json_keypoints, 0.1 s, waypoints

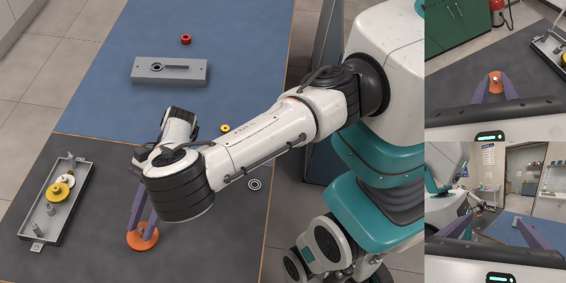R 275 -197 428, 16 97 -19, 97 -19 -16, 128. L 155 592 40, -30 56 -77, 88 48 0, 32. Base. Camera -312 654 883, 57 -29 -77, -46 -89 0
{"right": {"points": [256.4, -313.1, 451.0, 203.6, -182.8, 440.0, 346.9, -210.8, 415.9]}, "left": {"points": [191.4, 525.6, 132.8, 177.5, 604.8, 40.0, 132.3, 579.8, 39.8]}, "base": [0.0, 0.0, 0.000]}

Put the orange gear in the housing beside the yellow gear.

{"right": {"points": [256.5, -313.1, 451.1, 203.7, -182.8, 440.1, 347.0, -210.8, 416.0]}, "left": {"points": [190.8, 525.9, 126.0, 177.5, 604.6, 32.6, 132.1, 579.7, 32.4]}, "base": [0.0, -0.4, 0.000]}
